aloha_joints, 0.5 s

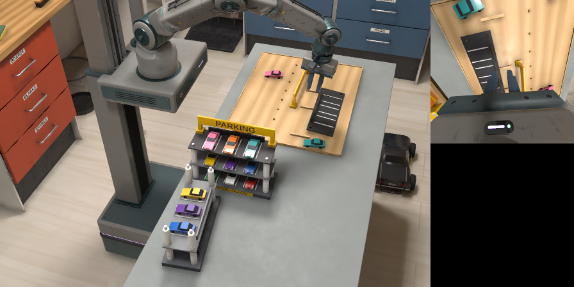R joints 18 52 40 86 -33 61 -53, 614 72 954, -11 2 -99, -99 13 11, 21. Torso joints 589. Base. Camera 800 -1412 2041, -26 69 -67, 95 32 -4
[0.319, 0.908, 0.694, 1.508, -0.571, 1.056, -0.921, 0.19, 0.589, 0.000, 0.000, 0.000]

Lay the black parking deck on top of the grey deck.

[0.232, 1.031, 0.664, 1.433, -0.629, 1.013, -0.964, 0.19, 0.589, 0.000, 0.000, 0.000]
